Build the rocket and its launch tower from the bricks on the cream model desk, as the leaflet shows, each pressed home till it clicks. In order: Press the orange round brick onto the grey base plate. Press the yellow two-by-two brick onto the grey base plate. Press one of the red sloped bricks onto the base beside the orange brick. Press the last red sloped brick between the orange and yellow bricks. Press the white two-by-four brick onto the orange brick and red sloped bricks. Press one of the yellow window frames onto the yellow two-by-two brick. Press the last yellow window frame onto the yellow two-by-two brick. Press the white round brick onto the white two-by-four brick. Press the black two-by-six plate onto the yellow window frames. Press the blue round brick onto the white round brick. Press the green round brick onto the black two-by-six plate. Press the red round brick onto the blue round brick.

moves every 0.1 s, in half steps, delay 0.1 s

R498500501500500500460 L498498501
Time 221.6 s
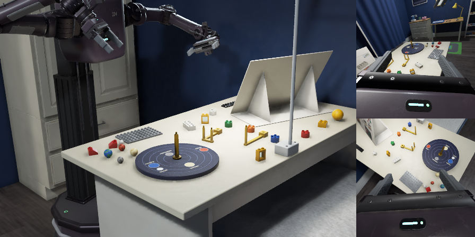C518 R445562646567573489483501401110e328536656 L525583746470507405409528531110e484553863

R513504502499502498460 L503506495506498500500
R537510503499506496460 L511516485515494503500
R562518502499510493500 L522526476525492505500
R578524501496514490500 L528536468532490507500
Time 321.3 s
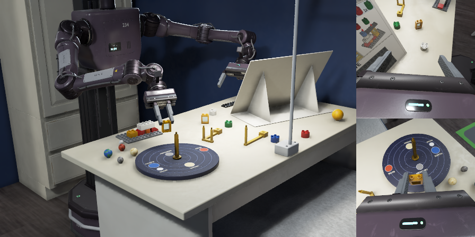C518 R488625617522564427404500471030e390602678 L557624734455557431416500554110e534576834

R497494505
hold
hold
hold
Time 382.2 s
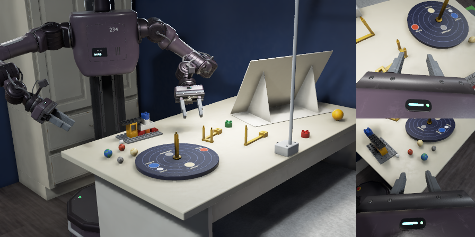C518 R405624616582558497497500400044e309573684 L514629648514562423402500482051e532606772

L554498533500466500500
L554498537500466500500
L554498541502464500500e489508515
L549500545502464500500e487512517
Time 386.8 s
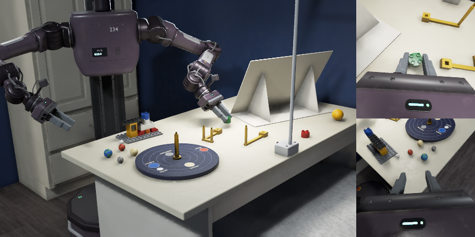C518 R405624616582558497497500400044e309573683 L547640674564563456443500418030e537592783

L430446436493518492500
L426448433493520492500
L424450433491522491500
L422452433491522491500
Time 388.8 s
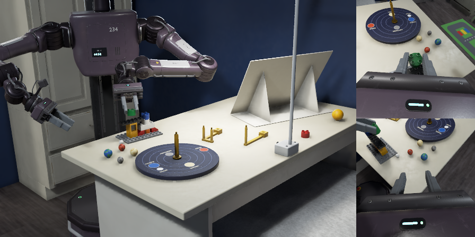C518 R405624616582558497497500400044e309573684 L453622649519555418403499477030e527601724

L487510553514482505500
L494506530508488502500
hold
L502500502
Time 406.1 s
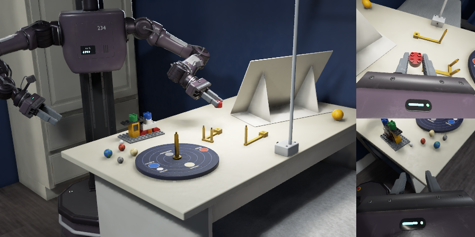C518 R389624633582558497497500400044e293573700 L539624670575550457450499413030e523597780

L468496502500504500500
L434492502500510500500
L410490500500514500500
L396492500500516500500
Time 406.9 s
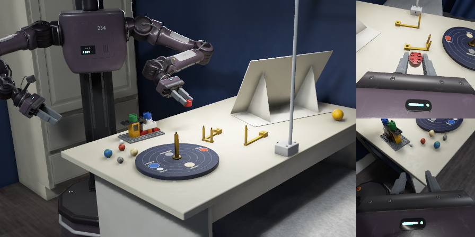C518 R389624633582558497497500400044e293573700 L502621670565550443435499424030e527589768

L388492501500518500500
L388492501500518500500e478520435
L390492501500518500500e470522430
L394494501500516502500e462526434
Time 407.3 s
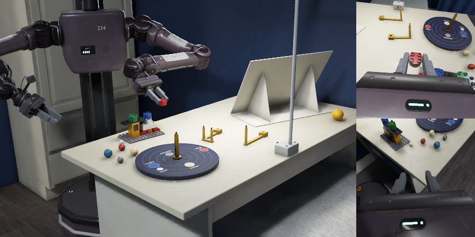C518 R389624633582558497497500400044e293573700 L480619670558550436426499433030e524592758

L410504500500514502500
L430510502500512500500
L462508502
hold
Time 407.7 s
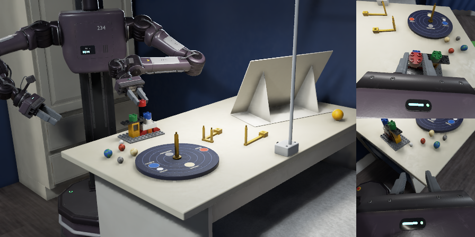C518 R389624633582557497497500400044e293573700 L462620670552550430420499440030e517596745

hold
hold
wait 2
L502500502
L504502502
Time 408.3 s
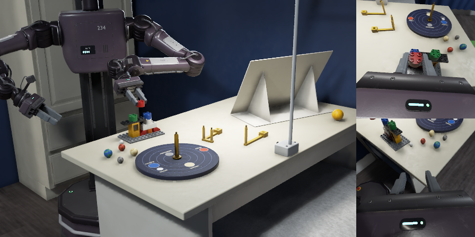C518 R389624633582557497497500400044e293573700 L462620670551550430420499440030e516597744

hold
hold
hold
L513500487
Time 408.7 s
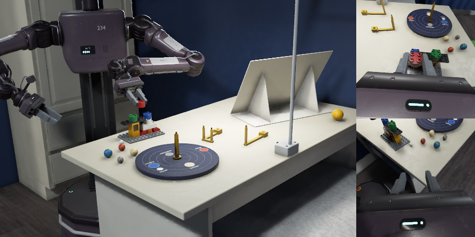C518 R389624633582557497497500400044e293573700 L462621670551550430420499440030e516597744

L524502473
L526504470
L522506473500500500500
L517510481
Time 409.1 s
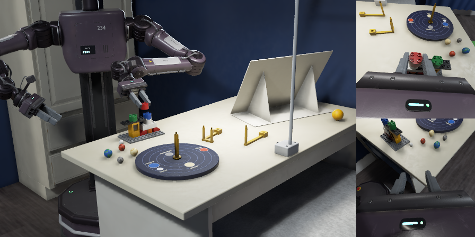C518 R389624633582558497497500400044e293573700 L467622664552550430420499440030e517596745

L511512489
L506510496
L502508500
L502508502
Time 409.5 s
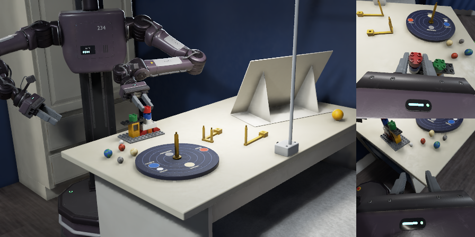C518 R389624633582557497497500400044e293573700 L469624661552550430420499440030e518595746

L500508502
L500512504
L500520506
L502524506
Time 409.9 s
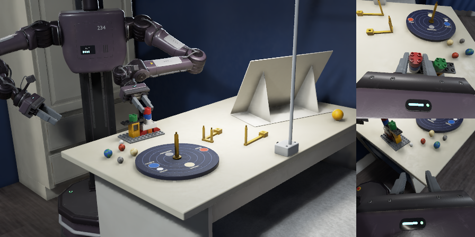C518 R389624633582557497497500400044e293573700 L468626661552549430420499440030e518594745

L502524506504500502500
L502526506
L500524506
L500514504
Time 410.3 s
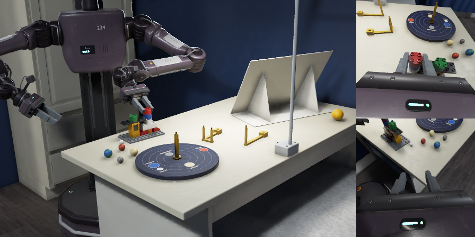C518 R389624633582557497497500400044e293573700 L468626661552548430420499440030e518593744

L500506500
L500504500
L500502502
hold
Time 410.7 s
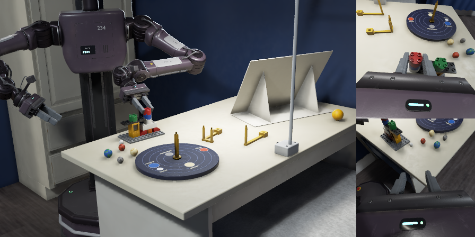C518 R389624633582558497497500400044e293573700 L469626661552550430420499440030e518595745

hold
L500502502502500500514
hold
hold
L502502502500500502500
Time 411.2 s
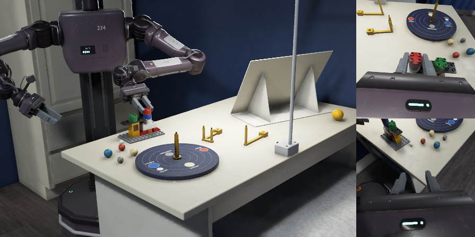C518 R389624633582557497497500400044e293573700 L468626661552550431420500440030e517595745

hold
hold
L500500504
hold
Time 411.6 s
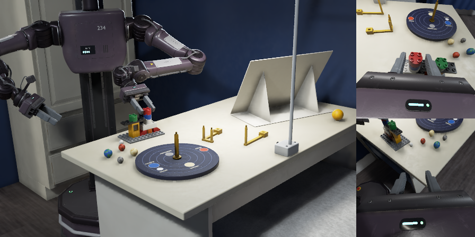C518 R389624633582558497497500400044e293573700 L469626661552550431420499440044e517595745

hold
hold
L500484502
L504466502
L516452505500504500500
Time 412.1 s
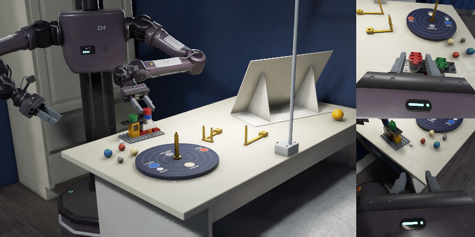C518 R389624633582558497497500400044e293573700 L468625661552550431420499440044e517595745

L532450508502508500500
L551468513502512502500
L569486516502516502500
L569494516502516500500
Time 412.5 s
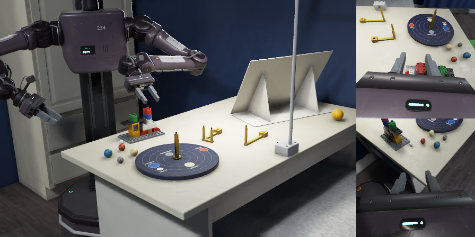C518 R389624633582557497497500400044e293573700 L477616663546552428416499446044e522598763

L557498514500514500500
L547500511500512500500
L546502509500512500500e433578582
L551502511500512500500e391604577
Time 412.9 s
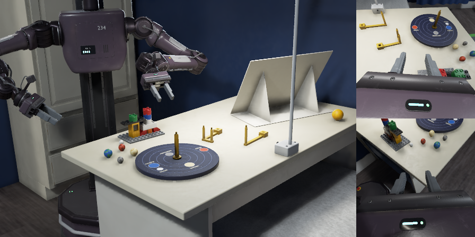C518 R389624633582558497497500400044e293573700 L488616665539553424411499454044e519604778

L561504514500510500500e368600556
L565506516502510500500e381574521
L571510516502514500500e408550490
L579516519504518500500
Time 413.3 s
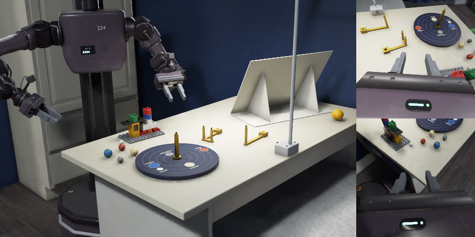C518 R389624633582557497497500400044e293573700 L500617667531554422407499463044e492625791

L583520523504520500500
L587522525504520500500
L585520523504518500500e542482497
L571516518504516500500e538482494
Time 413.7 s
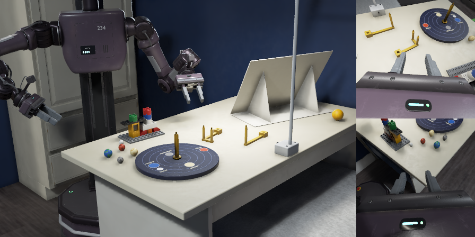C518 R389624633582558497497500400044e293573700 L518621671519556419403500477044e489627788

L551512513502512500500e528484496
L526504508502506500500
hold
hold
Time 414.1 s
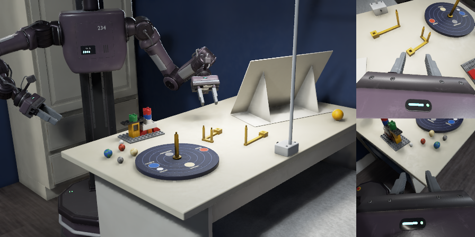C518 R389624633582558497497500400044e293573700 L530624674511557419401500486044e495624788

hold
hold
hold
L498500502
